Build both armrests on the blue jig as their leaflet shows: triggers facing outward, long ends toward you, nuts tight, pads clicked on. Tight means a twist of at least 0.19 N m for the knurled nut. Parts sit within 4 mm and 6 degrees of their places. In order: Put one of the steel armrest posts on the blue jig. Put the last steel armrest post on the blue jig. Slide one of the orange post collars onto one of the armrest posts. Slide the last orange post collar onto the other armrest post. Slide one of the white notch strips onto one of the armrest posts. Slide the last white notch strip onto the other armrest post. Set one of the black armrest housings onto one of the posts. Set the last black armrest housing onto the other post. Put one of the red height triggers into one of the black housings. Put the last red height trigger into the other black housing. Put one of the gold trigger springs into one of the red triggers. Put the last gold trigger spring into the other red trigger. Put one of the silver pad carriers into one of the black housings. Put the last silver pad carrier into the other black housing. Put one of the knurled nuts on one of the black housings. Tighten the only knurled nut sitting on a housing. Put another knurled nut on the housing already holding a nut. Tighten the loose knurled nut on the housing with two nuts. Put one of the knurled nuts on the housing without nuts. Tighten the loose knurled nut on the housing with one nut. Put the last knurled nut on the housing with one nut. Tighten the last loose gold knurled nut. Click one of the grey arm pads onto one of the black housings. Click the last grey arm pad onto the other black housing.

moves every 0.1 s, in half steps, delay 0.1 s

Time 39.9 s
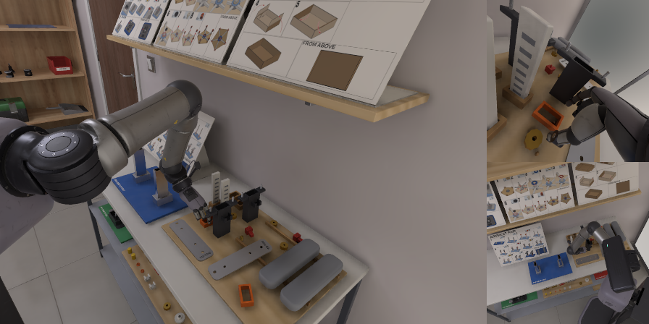C529 R477655434522596517561500421036t513506605i513572605m505537563r492534555e468551411

R497528499t500503500i500495500
R497530499t500503500i500495500
R497526499t500503500i500495500
R497518499t500504500i500495500
R497510499t500504500i500495500
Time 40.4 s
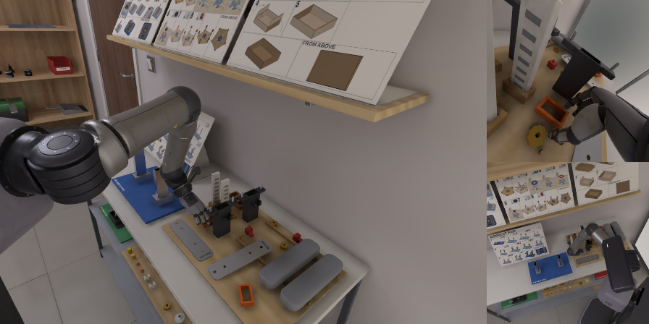C529 R477661434522596517561500421027t513511605i513564605m505537563r492534555e467555412

Rt500504500i500495500
Rt500504500i500495500
Rt500504500i500495500
Rt500505500i500495500
Rt500505500i500497500
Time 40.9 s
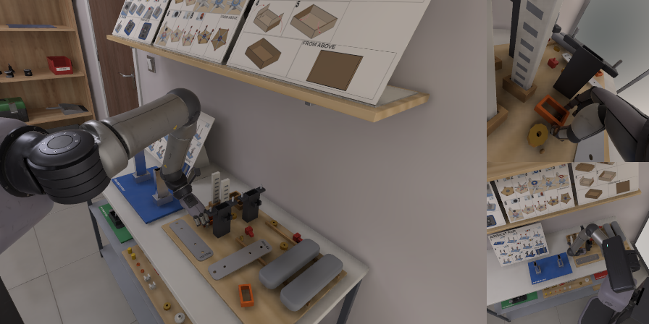C529 R477661434522596517561500421019t513516605i513558606m505537563r492534555e467556412

Rt500504499i501496499m500500499
Rt500508499i501492498m500500497r500500498
Rt501511497i502488496
Ri501489497m500500497r500500497
R497496499t501513497i501488497m500500497
R497486499r500500498
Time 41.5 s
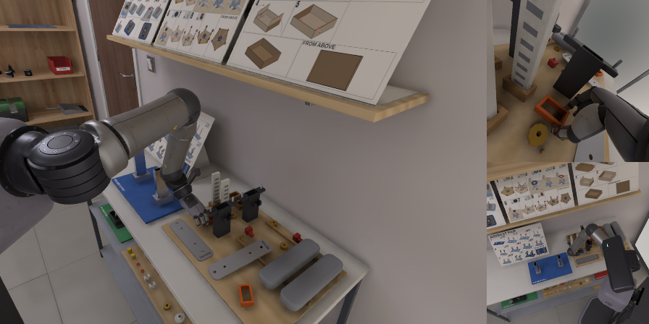C529 R477661434522596517561500421017t513517604i513556605m505537559r492534553e467556412

R496468499m500500497r500500498
R482446508
R461424521m500500497r500500498
R434406536
R411392548m500500498r500500498
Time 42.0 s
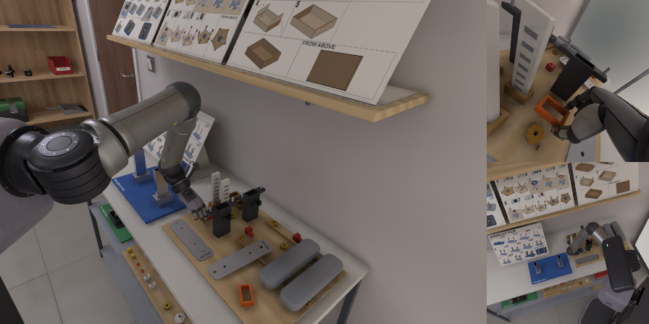C529 R473653436522596517561500421017t513517604i512556605m505537555r492534550e466548411

R397386557
R390386562500498500500
R383392566500496500500m500501499r500501499
R377402568
R375418569500496500500
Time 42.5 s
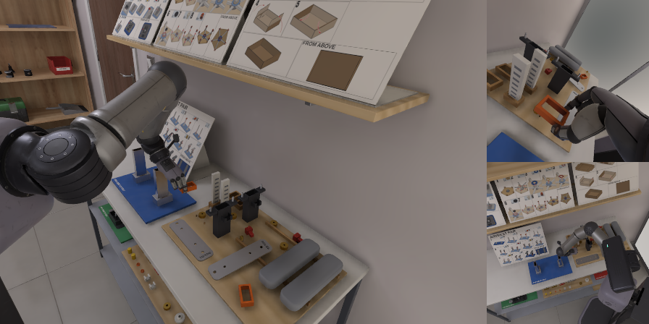C529 R453631448522596517562500421018t513517604i512556605m506537553r492535548e455539413

R378436565
R396458555r500501499
R419480541
R449502525
R475516513
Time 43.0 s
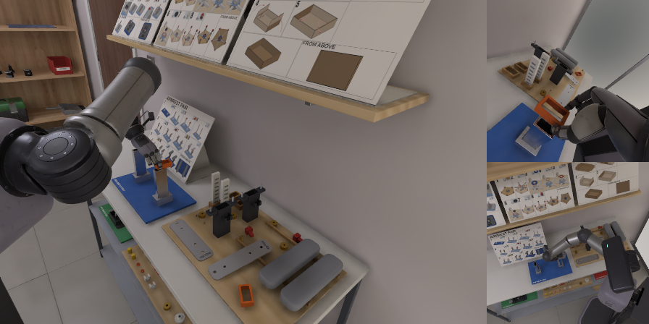C529 R433621460522596517563500422018t513517604i512556605m506538553r492536547e441542418

R489518506
R496512501
hold
hold
hold
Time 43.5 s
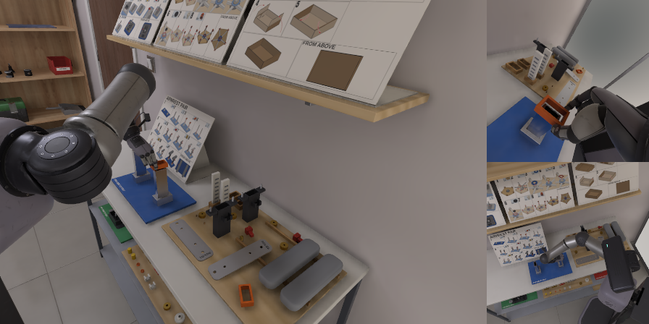C529 R431624461522596517563500422018t513517604i512556605m506538553r492536547e439544419

hold
hold
hold
R501498497
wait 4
R499500496501498497500
R500504494503494495500
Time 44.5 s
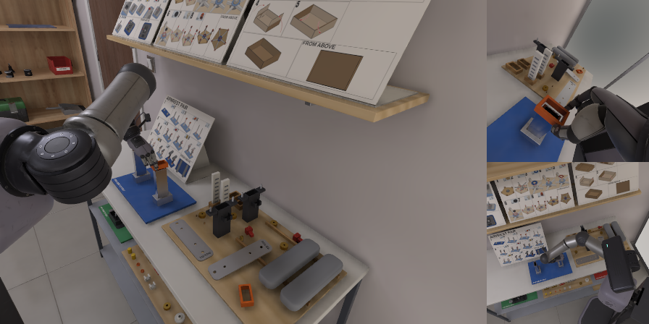C529 R431624461522596518563500422018t513517604i512556605m506538553r492536547e440544418

R500504494502494493500
R500504494t500512498
R501504496
R499506498
R499508498
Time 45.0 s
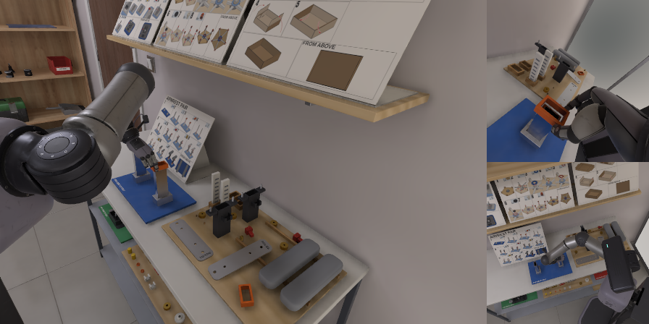C529 R431625460524595519565499424018t512517604i512556605m506538553r492536547e439544419

R499510498
R499512498
R499512498
R499512498
R497514499
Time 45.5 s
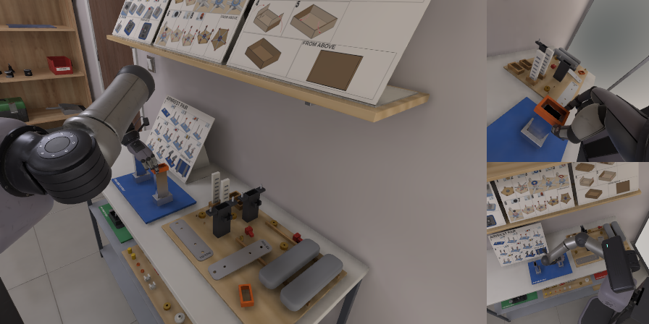C529 R432628460524595519565499424018t512517604i512556605m506538553r492536547e439546419

R497510499
R497506499
hold
R499500498
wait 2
R497510497513500487500
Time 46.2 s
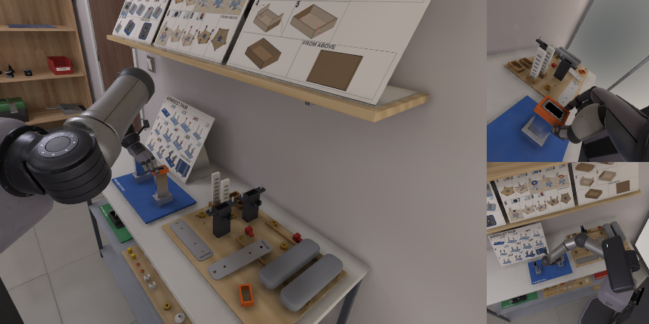C529 R431629460524595519565499424018t512517604i512556605m506538553r492536547e438547419

R494524496523500475500
R492544494531500467500
R494560494530500465500
R494578496523500474500
R497588497
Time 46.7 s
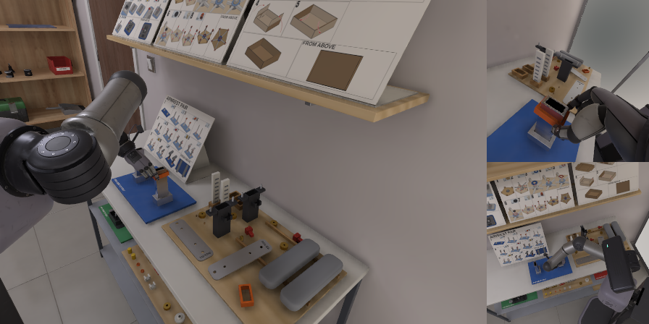C529 R431636460540586533565499424018t512517604i512556605m506538553r492536547e430552421

R499588498
R499578498
R499560498
R499542498
R499526498
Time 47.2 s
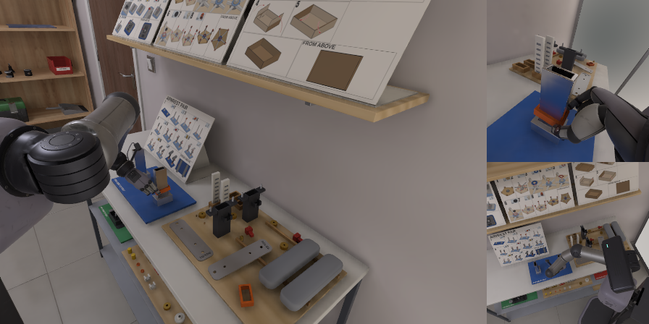C529 R431651460544583536565499424018t512517604i512556605m506538553r492536547e426565421

hold
hold
hold
hold
Rt501506499i501494498
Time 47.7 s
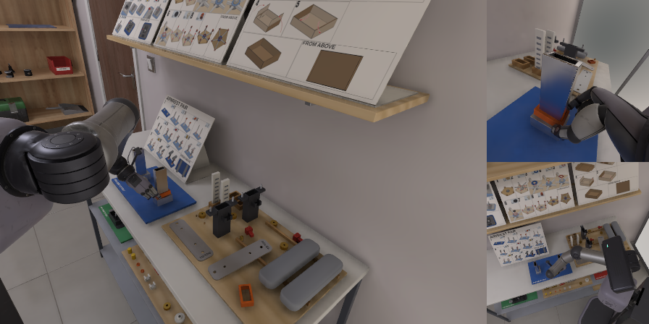C529 R431654460543583536565499424018t512517604i512556605m506538553r492536547e426566421

R497498499t499500500i500499500
Rt500498500i500502500
R494492496t500497500i500503500
R488476489t500497500i500504500
R481460481t500493500i500509500m500499502r500499502
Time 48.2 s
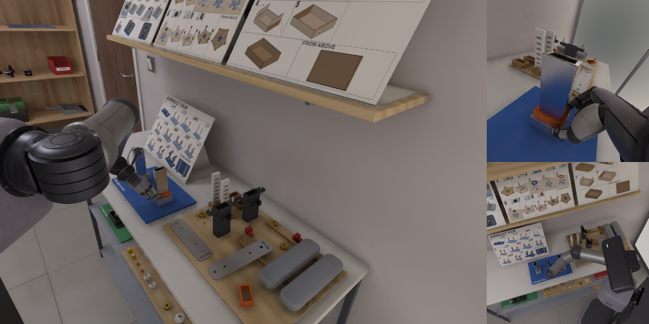C529 R431653459543583536565499424023t512514604i512560605m506538553r492536547e426565421

R475446470500502500500t500486500i500517500m500499505r500499504
R481440462500504500500t500481500i500521500m500499506r500498505
R507442443500512500500t500487500m500499506r500499505
R538448424500522500500m500500504r500499504
R572450405499530503500m500500503r500500503
